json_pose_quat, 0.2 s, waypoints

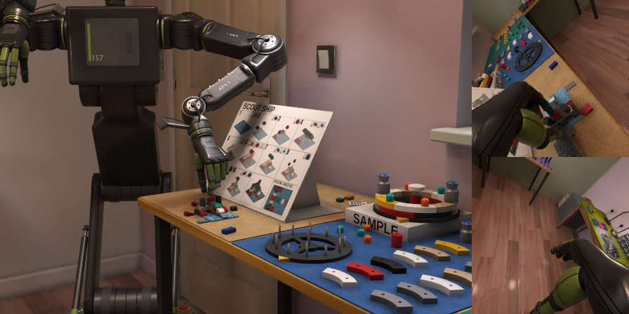R 493 -165 352, 0 0 -100, 100 0 0, 96, tips 15 -12 123, 21 106 124, 4 106 125, -13 107 122, -28 104 102. L 446 291 61, 0 0 -100, -88 -47 0, 9, tips 15 -29 124, 15 -64 125, 6 -43 75, -10 -40 66, -22 -39 59. Base. Camera 1983 328 416, -98 2 -17, 3 100 -1
{"right": {"position": [0.493, -0.165, 0.352], "rotation": [0.001, -0.707, -0.707, 0.001], "gripper": 0.096, "thumb": [0.015, -0.012, 0.123], "index": [0.021, 0.106, 0.124], "middle": [0.004, 0.106, 0.125], "ring": [-0.013, 0.107, 0.122], "little": [-0.028, 0.104, 0.102]}, "left": {"position": [0.446, 0.291, 0.061], "rotation": [0.000, -0.858, 0.514, -0.001], "gripper": 0.009, "thumb": [0.015, -0.029, 0.124], "index": [0.015, -0.064, 0.125], "middle": [0.006, -0.043, 0.075], "ring": [-0.010, -0.040, 0.066], "little": [-0.022, -0.039, 0.059]}, "base": [0.000, 0.000, 0.000]}

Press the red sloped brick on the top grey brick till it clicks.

{"right": {"position": [0.492, -0.165, 0.353], "rotation": [0.001, -0.707, -0.707, 0.000]}, "left": {"position": [0.441, 0.291, 0.039], "rotation": [0.001, -0.858, 0.514, -0.001], "gripper": 0.010, "thumb": [0.015, -0.029, 0.125], "index": [0.016, -0.064, 0.125], "middle": [0.007, -0.043, 0.073], "ring": [-0.010, -0.040, 0.065]}}
